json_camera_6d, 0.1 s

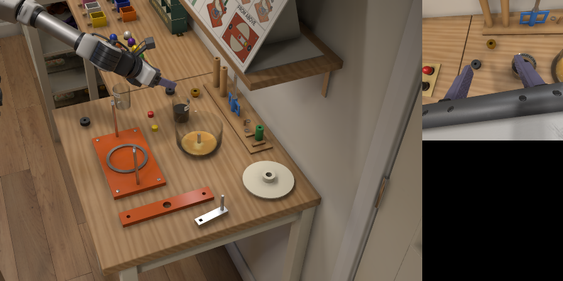R -138 -180 1544, 59 16 79, 63 54 -57, 72. Base. Camera 1028, 2 -74 -67
{"arm": {"position": [-0.138, -0.180, 1.544], "rotation": [0.515, -0.829, -0.216, 0.625, 0.536, -0.567], "gripper": 0.072}, "base": [0.000, 0.000, 0.000]}

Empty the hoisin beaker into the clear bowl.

{"arm": {"position": [-0.132, -0.150, 1.544], "rotation": [0.590, -0.753, -0.292, 0.449, 0.607, -0.656], "gripper": 0.072}, "base": [0.000, 0.000, 0.000]}
